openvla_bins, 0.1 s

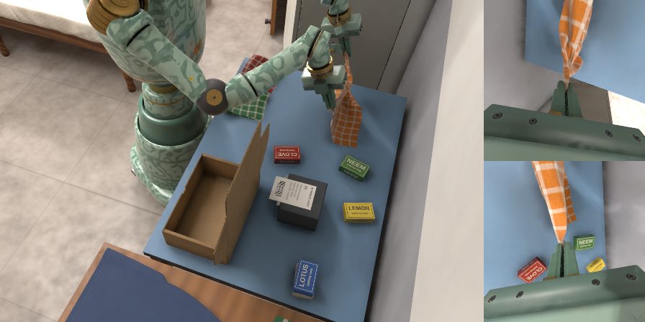R 256 -164 1206, 35 63 69, 87 5 -49, 3. L 334 -345 1328, 35 63 69, -87 -6 49, 2. Base. Camera 1063, 0 -56 -83

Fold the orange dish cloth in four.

122 130 134 129 125 130 7 122 130 134 129 125 130 7 128 128 128
